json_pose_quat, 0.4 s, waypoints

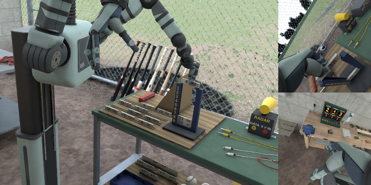R 398 -425 601, 48 -6 -88, -70 -63 -33, 81, tips 13 -10 103, 18 89 104, 3 90 105, -11 90 102. L 533 385 296, -2 1 -100, -44 -90 0, 4, tips 13 -29 104, 17 -45 106, 3 -45 105, -10 -44 102. Base. Camera 599 -1021 766, -22 90 -37, 96 26 7
{"right": {"position": [0.398, -0.425, 0.601], "rotation": [0.079, -0.873, 0.421, -0.235], "gripper": 0.081, "thumb": [0.013, -0.010, 0.103], "index": [0.018, 0.089, 0.104], "middle": [0.003, 0.090, 0.105], "ring": [-0.011, 0.090, 0.102]}, "left": {"position": [0.533, 0.385, 0.296], "rotation": [0.004, -0.974, 0.226, 0.013], "gripper": 0.004, "thumb": [0.013, -0.029, 0.104], "index": [0.017, -0.045, 0.106], "middle": [0.003, -0.045, 0.105], "ring": [-0.010, -0.044, 0.102]}, "base": [0.000, 0.000, 0.000]}

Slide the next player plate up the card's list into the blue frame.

{"left": {"position": [0.533, 0.386, 0.282], "rotation": [0.004, -0.974, 0.226, 0.012], "gripper": 0.000, "thumb": [0.014, -0.041, 0.100], "index": [0.017, -0.034, 0.102], "middle": [0.003, -0.044, 0.105], "ring": [-0.010, -0.041, 0.101]}, "base": [0.000, 0.001, 0.001]}
